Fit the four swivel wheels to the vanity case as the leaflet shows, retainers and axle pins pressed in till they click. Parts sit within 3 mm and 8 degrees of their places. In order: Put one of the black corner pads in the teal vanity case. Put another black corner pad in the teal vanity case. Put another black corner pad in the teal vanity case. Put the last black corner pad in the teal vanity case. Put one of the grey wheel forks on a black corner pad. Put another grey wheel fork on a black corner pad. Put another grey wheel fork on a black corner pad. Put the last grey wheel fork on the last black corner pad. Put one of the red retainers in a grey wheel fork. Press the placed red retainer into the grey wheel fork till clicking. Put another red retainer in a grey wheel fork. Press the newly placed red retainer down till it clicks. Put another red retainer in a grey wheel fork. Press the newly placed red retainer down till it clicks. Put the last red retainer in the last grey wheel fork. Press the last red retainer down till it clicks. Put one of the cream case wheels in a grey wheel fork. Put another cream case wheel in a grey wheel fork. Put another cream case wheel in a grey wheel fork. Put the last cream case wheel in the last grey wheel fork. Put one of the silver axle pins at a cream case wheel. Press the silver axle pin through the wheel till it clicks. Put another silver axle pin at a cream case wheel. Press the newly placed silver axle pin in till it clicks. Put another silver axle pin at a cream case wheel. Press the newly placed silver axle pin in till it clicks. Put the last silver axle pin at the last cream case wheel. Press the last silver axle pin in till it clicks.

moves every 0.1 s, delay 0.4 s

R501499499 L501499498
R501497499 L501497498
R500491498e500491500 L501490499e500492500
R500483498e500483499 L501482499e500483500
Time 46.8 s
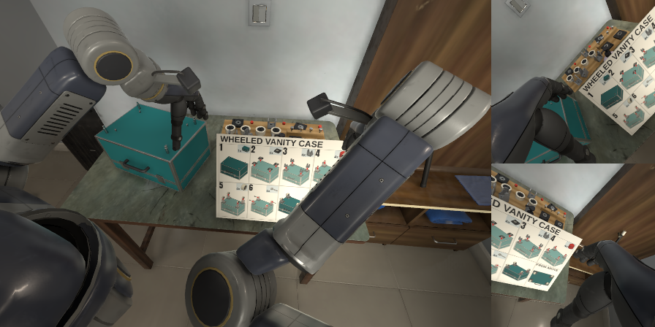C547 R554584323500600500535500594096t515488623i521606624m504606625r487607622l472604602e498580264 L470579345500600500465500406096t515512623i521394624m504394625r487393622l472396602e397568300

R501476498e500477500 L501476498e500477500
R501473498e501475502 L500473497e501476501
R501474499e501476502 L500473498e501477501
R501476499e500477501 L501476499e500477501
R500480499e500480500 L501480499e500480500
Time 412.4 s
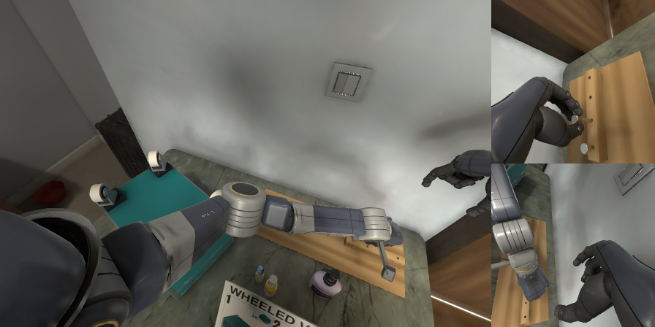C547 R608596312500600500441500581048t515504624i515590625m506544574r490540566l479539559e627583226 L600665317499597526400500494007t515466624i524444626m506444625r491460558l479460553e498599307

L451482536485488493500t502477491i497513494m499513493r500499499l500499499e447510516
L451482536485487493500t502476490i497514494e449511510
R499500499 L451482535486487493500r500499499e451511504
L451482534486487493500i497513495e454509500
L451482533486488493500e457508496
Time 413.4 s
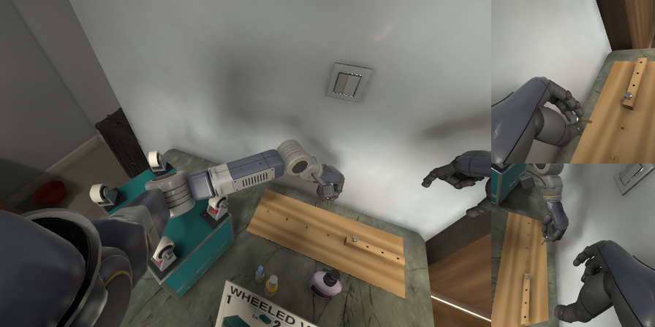C547 R608596312500600500441499581048t515504624i515590625m506544574r490540566l479539559e627583226 L562642344517598489410511457005t515465624i525446625m505444625r490457556l478458551e455606318

L444482521489486492500e471507482
L444482519490486492500t503477491i496512495m500513494e474506482
L443483518490487492500e477505482
L443483517490487492500e479503483
L443483516490486492500e481502485
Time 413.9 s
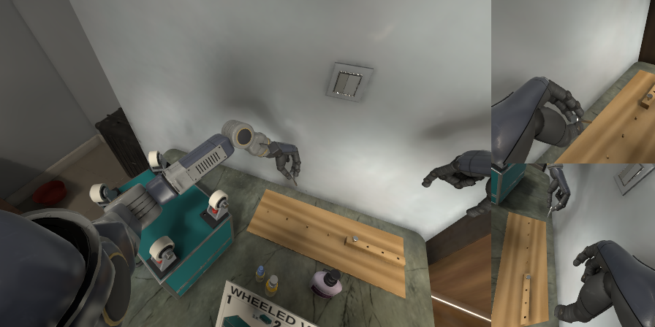C547 R608596312500600500441500581048t515504624i515590625m506544574r490540566l479539559e627583226 L537633357535590475424511436005t515465624i525446625m505444625r490457556l478458551e436611310

L443483515490486492500t503478492m499512494e482500486
L443483514490487492500t502484494i498509496m499510495
L442484514490487492500
L442486512490486492500
L441489509490486492500e485496489
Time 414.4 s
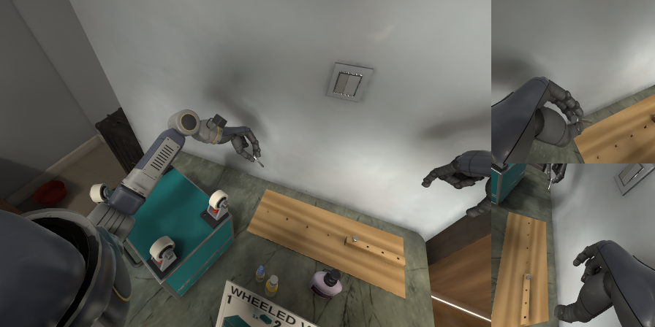C547 R608596312500600500441500581048t515504624i515590625m506544574r490540566l479539559e627583226 L505622368558576471448507415006t515466624i524445625m506444626r490457556l478458551e423614299

L440491507490486492500e484496488
L439493505491486491500e487497488
L439496502493487490500e490499487
L439500499494488489500e491500486
L439502497495488489500e492500487
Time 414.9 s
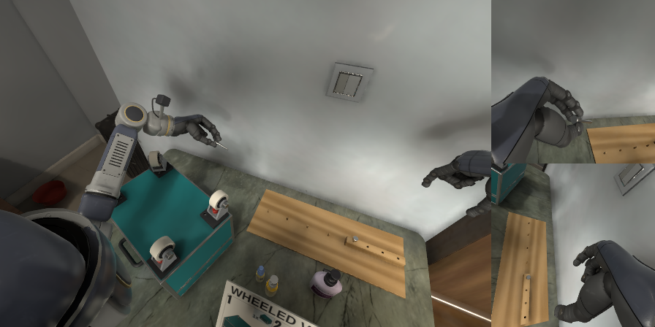C547 R608596312500600500441500581048t515504624i515590625m506544574r490540566l479539559e627583226 L477614375574562475469498405006t515466624i524445625m505444625r490457556l478458551e415613292

L439503495495488489500e492499488
L440505493494488489500e492497490
L442507492494488489500e491496492
L445507492495488490500e491494494
L452505493496490492500e491492497
